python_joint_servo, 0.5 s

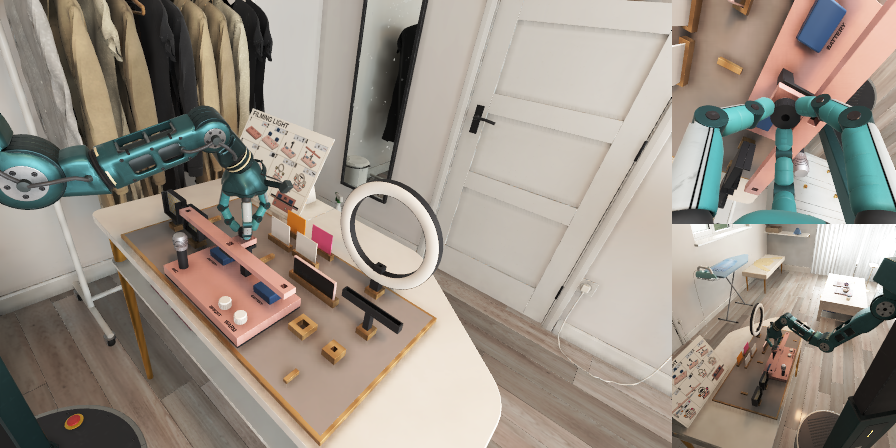R joints -48 26 82 11 -69 165, 408 389 171, 0 1 -100, -46 -89 -1, 25, tips 0 -20 152, 19 11 152, -19 11 152. Torso joints 811. Base. Camera 739 -209 595, -18 84 -51, 96 27 11
arm.servo_j([-0.831, 0.449, 1.440, 0.186, -1.208, 2.872])
arm.gripper.move(0.025)
arm.move_thumb(0.000, -0.020, 0.152)
arm.move_index(0.019, 0.011, 0.152)
arm.move_middle(-0.019, 0.011, 0.152)
torso.move(0.811)
base.move(0.000, 0.000, 0.000)

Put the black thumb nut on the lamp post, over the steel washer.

arm.servo_j([-0.831, 0.450, 1.435, 0.189, -1.208, 2.863])
arm.gripper.move(0.033)
arm.move_thumb(0.000, -0.024, 0.152)
arm.move_index(0.021, 0.012, 0.152)
arm.move_middle(-0.022, 0.012, 0.152)
